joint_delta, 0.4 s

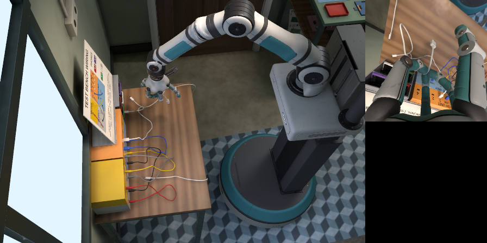R joints 15 51 87 -1 40 -81, 646 -161 977, 2 -1 -100, 41 91 0, 0, tips 0 -7 133, 90 -29 145, 4 7 134, -7 7 134, -89 -29 145. Torso joints 848. Base. Camera 626 781 2360, -5 -49 -87, -99 11 0

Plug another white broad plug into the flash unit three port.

R462482640468370567499t500515487i500501500m492488488r510488488l500500500
